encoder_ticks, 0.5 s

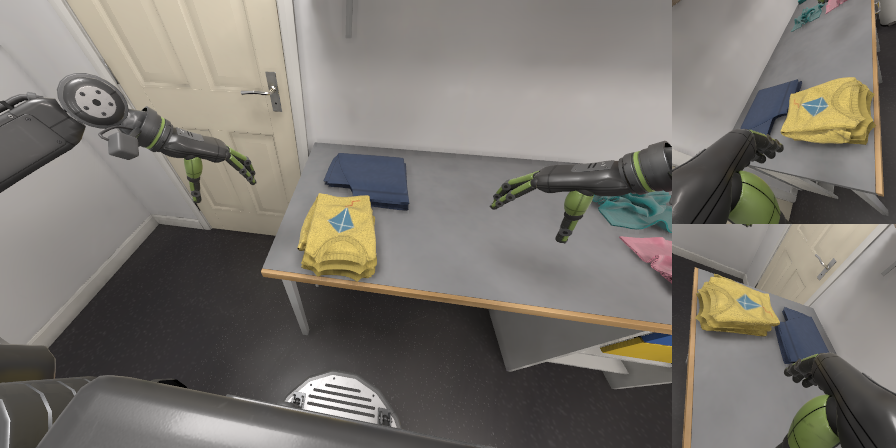R joints 94 77 -78 106 108 -69 -22, 444 -309 1026, 1 1 -100, 64 77 1, 96, tips 15 -12 123, 21 105 124, 4 106 125, -13 106 122, -28 104 102. L joints 101 78 -86 107 109 -67 -21, 441 311 1027, 1 -1 -100, -65 76 -2, 96, tips 15 12 123, 21 -106 124, 4 -106 125, -13 -107 122, -28 -104 103. Torso joints 379. Base. Head 9 49. Camera 98 14 1345, 65 10 -75, 15 -99 0
3113,2925,1156,3252,3282,1263,1800,96,15,-12,123,21,105,124,4,106,125,-13,106,122,-28,104,102,3194,2935,1067,3266,3289,1284,1814,96,15,12,123,21,-106,124,4,-106,125,-13,-107,122,-28,-104,103,379,0,0,2048,2146,2602

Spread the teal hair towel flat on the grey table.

3113,2925,1156,3252,3282,1263,1800,96,15,-12,123,21,106,125,4,106,125,-13,106,122,-28,104,103,3194,2935,1067,3266,3289,1284,1814,96,15,12,123,21,-105,125,4,-106,125,-13,-106,121,-28,-104,103,379,1,-81,2049,2148,2601
